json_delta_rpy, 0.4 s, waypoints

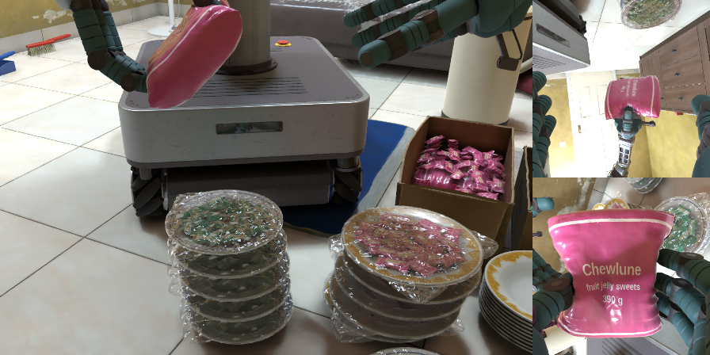R 507 -121 442, 26 70 -67, 5 -70 -71, 103, tips 0 -74 232, 37 62 235, 0 57 234, -37 60 234. L 543 166 450, -16 -88 -44, 96 -24 13, 202, tips 0 121 231, 37 -119 234, 0 -119 234, -37 -119 233. Camera 1294 -87 626, -88 11 -46, 12 99 0

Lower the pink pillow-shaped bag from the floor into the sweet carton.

{"right": {"position": {"x": -10.4, "y": 83.0, "z": 6.1}, "rotation": {"roll": 18.0, "pitch": 1.2, "yaw": -1.5}, "grip": 0.43, "thumb": {"thumb_x": 0.0, "thumb_y": 11.5, "thumb_z": -1.1}, "index": {"index_x": 0.0, "index_y": -7.0, "index_z": -1.0}, "middle": {"middle_x": 0.0, "middle_y": -7.4, "middle_z": -1.0}, "ring": {"ring_x": 0.0, "ring_y": -6.2, "ring_z": -0.7}}, "left": {"position": {"x": -30.3, "y": -15.0, "z": -3.5}, "rotation": {"roll": -15.6, "pitch": 6.9, "yaw": 6.2}, "thumb": {"thumb_x": 0.0, "thumb_y": 0.3, "thumb_z": 0.1}, "index": {"index_x": 0.0, "index_y": 0.1, "index_z": 0.1}, "middle": {"middle_x": 0.0, "middle_y": -0.4, "middle_z": -0.2}, "ring": {"ring_x": 0.0, "ring_y": -0.1, "ring_z": -0.1}}}
